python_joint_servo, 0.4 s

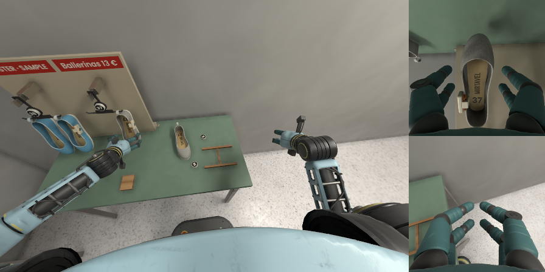R joints -23 21 20 137 15 -74 109, 428 -389 202, 68 -22 -70, -30 -95 0, 8, tips 19 -12 131, 19 12 131, -19 13 131, -19 -12 131. L joints 7 62 -38 112 -5 -41 -20, 543 313 143, 85 3 -52, -1 100 5, 85, tips 18 50 131, 19 -50 131, -19 -50 131, -19 50 131. Torso joints 665. Base. Camera 124 -8 687, 58 -7 -81, -12 -99 0
right.servo_j([-0.406, 0.366, 0.346, 2.394, 0.257, -1.292, 1.907])
right.gripper.move(0.008)
right.move_thumb(0.019, -0.012, 0.131)
right.move_index(0.019, 0.012, 0.131)
right.move_middle(-0.019, 0.013, 0.131)
right.move_ring(-0.019, -0.012, 0.131)
left.servo_j([0.127, 1.079, -0.661, 1.963, -0.083, -0.722, -0.354])
left.gripper.move(0.085)
left.move_thumb(0.018, 0.050, 0.131)
left.move_index(0.019, -0.050, 0.131)
left.move_middle(-0.019, -0.050, 0.131)
left.move_ring(-0.019, 0.050, 0.131)
torso.move(0.665)
base.move(0.000, 0.000, 0.000)

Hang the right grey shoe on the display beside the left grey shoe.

right.servo_j([-0.404, 0.367, 0.345, 2.392, 0.256, -1.293, 1.908])
right.move_index(0.019, 0.013, 0.131)
right.move_ring(-0.019, -0.013, 0.131)
left.servo_j([0.273, 0.894, -0.758, 2.057, 0.142, -1.019, -0.490])
left.move_thumb(0.019, 0.050, 0.131)
